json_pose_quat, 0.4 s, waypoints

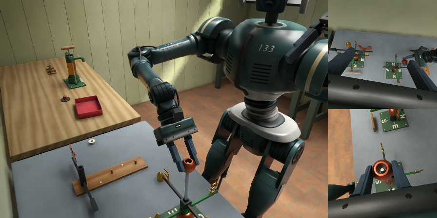R 463 107 277, 7 67 -74, 100 -9 1, 38. L 363 317 603, 76 -16 -63, -23 -97 -4, 110. Base. Camera 830 498 761, -51 -70 -50, -81 59 0
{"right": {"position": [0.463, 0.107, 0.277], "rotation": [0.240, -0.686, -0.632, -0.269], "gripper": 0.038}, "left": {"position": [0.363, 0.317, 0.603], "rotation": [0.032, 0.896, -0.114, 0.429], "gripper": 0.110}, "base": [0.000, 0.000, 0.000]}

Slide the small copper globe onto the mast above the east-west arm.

{"right": {"position": [0.463, 0.107, 0.198], "gripper": 0.029}, "left": {"position": [0.363, 0.316, 0.603]}}
